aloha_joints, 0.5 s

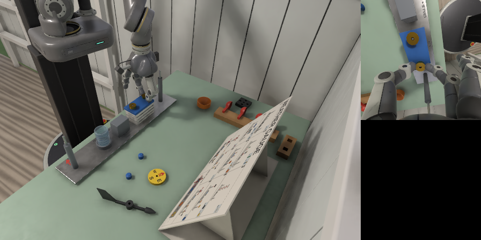R joints -66 33 -58 130 34 48 145, 448 104 100, 0 1 -100, -100 6 0, 21, tips 0 -25 176, 30 95 176, 0 20 178, -30 95 176. Torso joints 760. Base. Camera 1083 -320 665, -53 51 -68, 67 74 4
[-1.150, 0.583, -1.019, 2.267, 0.597, 0.831, 2.528, 0.14, 0.000, -0.025, 0.176, 0.030, 0.095, 0.176, 0.000, 0.020, 0.178, -0.030, 0.095, 0.176, 0.760, 0.000, 0.000, 0.000]

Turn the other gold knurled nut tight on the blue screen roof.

[-1.250, 0.688, -1.154, 2.268, 0.696, 0.940, 2.622, 0.18, 0.000, -0.029, 0.176, 0.030, 0.094, 0.176, 0.000, 0.023, 0.178, -0.030, 0.094, 0.177, 0.760, 0.000, 0.000, 0.000]
